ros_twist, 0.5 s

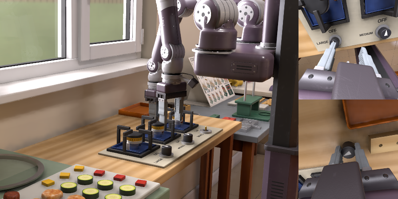R 469 -240 22, -1 0 -100, -1 -100 0, 32. L 224 123 125, -1 -1 -100, -39 -92 1, 57. Base. Camera -432 1540 514, 45 -87 -21, -88 -47 3

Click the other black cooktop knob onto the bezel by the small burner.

right_twist: {linear: {x: -0.069, y: 0.017, z: 0.105}, angular: {x: 0.00, y: 0.00, z: -0.52}}
right_gripper: {position: 0.000}
left_twist: {linear: {x: 0.000, y: 0.000, z: 0.000}, angular: {x: 0.00, y: 0.00, z: 0.00}}
left_gripper: {position: 0.057}
cmd_vel: {linear: {x: 0.000, y: 0.000}, angular: {z: 0.000}}
